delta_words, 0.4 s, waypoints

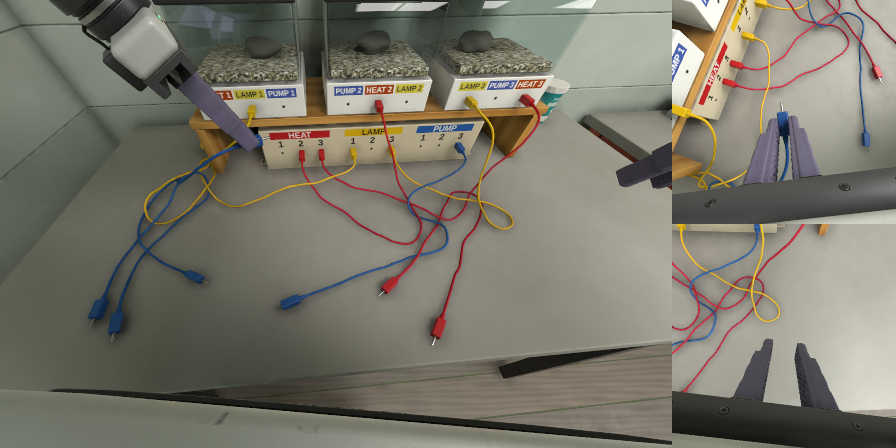R 402 201 243, 2 93 38, 100 0 -7, 30. L -139 203 336, 38 90 23, 52 0 -86, 13. Base. Head 4 51. Camera 415, 0 78 63, 100 0 0

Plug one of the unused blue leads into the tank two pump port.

R right 0 L right 76 down 1 away 64 ccw 24 close 13 B500500500
